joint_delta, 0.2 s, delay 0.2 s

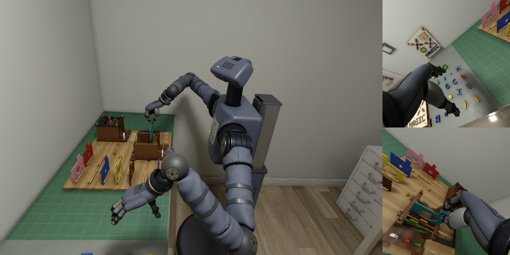R joints 110 64 -97 138 63 -83 77, 447 -218 226, 7 -4 -100, 100 -3 7, 0, tips 15 39 124, 24 52 125, 6 53 125, -10 43 56, -22 42 51. L joints 6 62 36 121 70 -103 13, 407 454 246, 0 0 -100, -100 0 0, 96, tips 15 12 123, 21 -106 124, 4 -106 125, -13 -107 122, -28 -104 102. Torso joints 653. Base. Camera 306 902 784, -7 -88 -46, -100 4 7

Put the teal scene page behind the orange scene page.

R475528493506475535500500t502516494i498492497m499493497r500500500l500500500 L501501499501500500502500 B500500500
